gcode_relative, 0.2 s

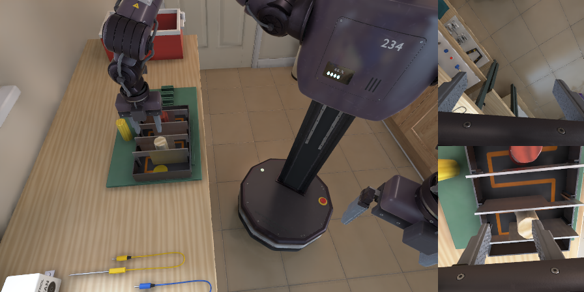R 410 -444 962, 0 0 -100, -61 79 0, 52. L 451 149 1107, 0 0 -100, 0 100 0, 110. Base. Camera 690 -22 1500, -50 -31 -80, -54 84 1

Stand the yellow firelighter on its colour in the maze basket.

T1 G91 G1 X1.6 Y-43.5 Z1.7 A0.0 B0.0 C0.0 S46.1
T2 G91 G1 X0.2 Y-0.8 Z0.0
